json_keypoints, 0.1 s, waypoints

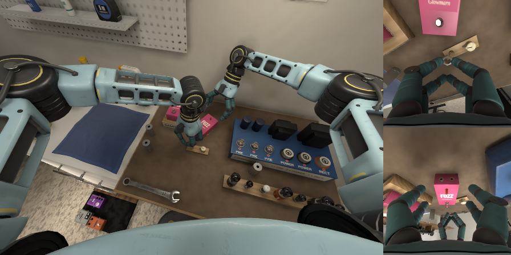R 520 -145 82, -29 35 -89, -77 -63 0, 78, tips 19 -47 131, 19 47 131, -19 47 131, -19 -47 131. L 394 -17 74, -6 6 -100, -74 -68 0, 11, tips 19 14 130, 19 -13 130, -19 -6 128, -19 5 127. Base. Camera 126 -7 551, 56 -5 -83, -9 -100 0
{"right": {"points": [554.8, -187.7, 189.0, 558.2, -114.3, 82.3, 482.8, -176.3, 81.9], "thumb": [18.6, -47.1, 130.8], "index": [18.6, 46.7, 131.0], "middle": [-18.6, 46.8, 130.9], "ring": [-18.6, -46.9, 131.2]}, "left": {"points": [401.3, -24.8, 193.1, 382.8, -28.1, 73.6, 405.9, -6.8, 73.5], "thumb": [18.6, 14.1, 130.3], "index": [18.6, -13.5, 130.4], "middle": [-18.6, -6.1, 127.6], "ring": [-18.6, 5.4, 127.5]}, "base": [0.0, 0.0, 0.000]}

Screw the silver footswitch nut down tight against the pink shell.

{"right": {"points": [555.0, -187.2, 189.0, 558.1, -114.4, 81.9, 482.5, -176.4, 82.1], "thumb": [18.6, -47.0, 130.7], "index": [18.6, 47.0, 131.0], "middle": [-18.6, 47.1, 130.9]}, "left": {"points": [409.5, -24.9, 202.6, 396.1, -30.1, 83.0, 403.9, -11.7, 83.0], "thumb": [18.6, 3.0, 126.2], "index": [18.6, 4.6, 122.0], "middle": [-18.6, 3.6, 123.1], "ring": [-18.6, -4.2, 122.6]}, "base": [0.1, 0.0, 0.000]}
